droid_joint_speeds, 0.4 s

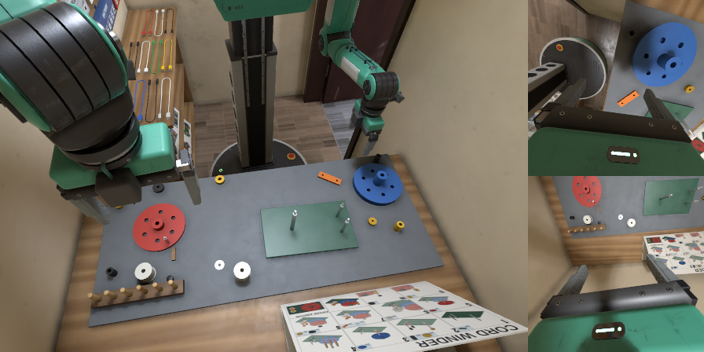R joints 117 41 -121 84 -69 80 -144, 665 -301 511, 0 0 -100, -1 100 0, 110. L joints -16 6 -2 123 6 -105 92, 343 258 133, 1 -2 -100, 100 -4 1, 110. Torso joints 846. Base. Camera 878 -198 851, -54 14 -83, 24 97 0

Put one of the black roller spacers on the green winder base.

[0.00, 0.00, 0.00, 0.00, 0.00, 0.00, 0.00, 0.00, -0.04, -0.01, 0.04, 0.01, -0.02, -0.01, -0.01, 0.00, 0.000, 0.000, 0.000, 0.000]
